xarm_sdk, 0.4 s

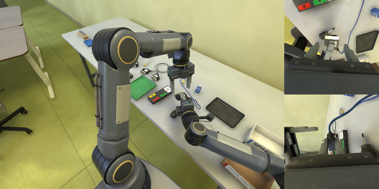R 488 182 919, 74 63 -22, -6 -26 -96, 19. L 498 207 964, -6 -27 -96, 84 -54 10, 73. Camera 32 52 1438, 49 43 -76, 66 -75 0
right.set_servo_cartesian([488.4, 182.0, 918.5, -102.8, -9.1, -47.5])
right.set_gripper_position(148)
left.set_servo_cartesian([497.8, 206.5, 963.9, 174.2, 14.9, 55.6])
left.set_gripper_position(563)

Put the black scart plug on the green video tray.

right.set_servo_cartesian([488.1, 182.5, 918.1, -102.8, -9.1, -47.5])
right.set_gripper_position(0)
left.set_servo_cartesian([497.3, 205.9, 960.2, 174.2, 14.9, 55.6])
